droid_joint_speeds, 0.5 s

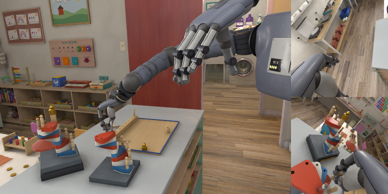R joints 75 47 -90 86 37 -77 96, 645 -341 184, 9 -4 -100, 70 -71 9, 1, tips 15 38 124, 24 51 126, 6 57 125, -10 43 55, -22 42 51. L joints 97 47 -67 114 72 -98 61, 518 179 465, 0 0 -100, -100 0 0, 96, tips 15 12 123, 21 -106 124, 4 -106 125, -13 -107 122, -28 -104 102. Torso joints 795. Base. Camera 760 546 541, -30 -92 -26, -95 32 -5

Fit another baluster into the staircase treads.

[0.08, -0.02, 0.10, -0.15, 0.37, -0.07, -0.31, 0.84, -0.001, -0.032, 0.004, 0.003, 0.029, 0.002, 0.000, 0.028, 0.004, 0.000, -0.001, 0.003, -0.001, -0.001, 0.003, 0.00, 0.01, 0.00, 0.01, 0.00, 0.00, 0.00, 0.00, 0.000, 0.000, 0.000, 0.000, 0.000, 0.000, 0.000, 0.000, 0.000, 0.000, 0.000, 0.000, 0.000, 0.000, 0.000, 0.000, 0.000, 0.000, 0.000]
